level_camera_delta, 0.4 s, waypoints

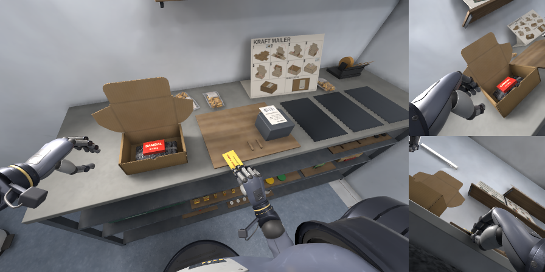R 121 565 295, -40 31 86, -13 -95 28, 0, tips 15 39 124, 21 52 124, 4 52 126, -13 50 122, -28 49 109. L -323 394 248, 20 89 40, -6 42 -91, 29, tips 15 -24 124, 21 -68 126, 4 -69 125, -12 -70 122, -28 -72 109. Base. Head -16 50. Camera 1396, 0 77 64, 100 0 0

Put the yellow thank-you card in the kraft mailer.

R500480500499500500500t501511496i499495498m500495498r501496498l500500500 L500500499500502500499t500500500i501500500r500499500l500499500 B500500500 E500500
